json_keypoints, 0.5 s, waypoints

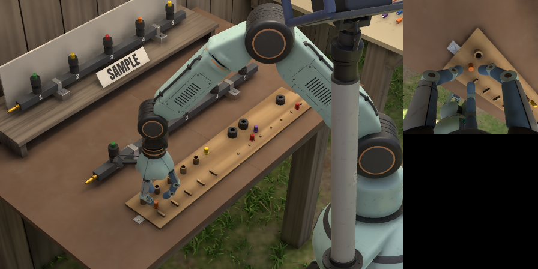R 385 303 855, 0 0 -100, 22 -98 0, 33, tips 0 -25 146, 21 12 146, -21 13 146. Base. Camera -495 1148 2109, 49 -57 -65, -75 -66 2
{"arm": {"points": [384.6, 302.4, 974.9, 378.7, 328.8, 855.0, 390.6, 276.8, 854.8], "thumb": [0.0, -24.7, 146.4], "index": [21.5, 12.0, 146.3], "middle": [-21.2, 12.6, 146.3]}, "base": [0.0, 0.0, 0.000]}

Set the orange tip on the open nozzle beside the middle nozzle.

{"arm": {"points": [385.8, 302.4, 958.2, 380.7, 325.5, 838.3, 391.0, 280.1, 838.1], "thumb": [0.0, -22.0, 146.4], "index": [19.0, 10.8, 146.3], "middle": [-19.8, 11.4, 146.4]}, "base": [-0.1, 0.1, 0.000]}
